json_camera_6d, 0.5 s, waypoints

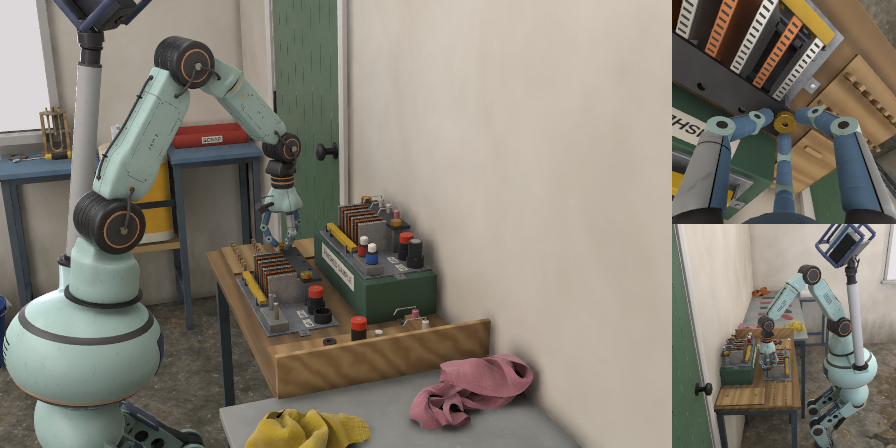R -132 46 1989, 1 94 33, -43 -29 85, 30, tips 0 -23 147, 20 11 147, -20 12 147. Base. Camera 782, -1 -94 -33
{"arm": {"position": [-0.132, 0.046, 1.989], "rotation": [-0.902, 0.149, -0.405, -0.431, -0.294, 0.853], "gripper": 0.030, "thumb": [0.000, -0.023, 0.147], "index": [0.020, 0.011, 0.147], "middle": [-0.020, 0.012, 0.147]}, "base": [0.000, 0.000, 0.000]}

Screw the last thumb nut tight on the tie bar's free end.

{"arm": {"position": [-0.132, 0.046, 1.990], "rotation": [0.025, 0.330, -0.944, -1.000, 0.019, -0.020], "gripper": 0.030, "thumb": [0.000, -0.022, 0.147], "index": [0.019, 0.012, 0.147], "middle": [-0.020, 0.012, 0.147]}, "base": [0.000, 0.000, 0.000]}
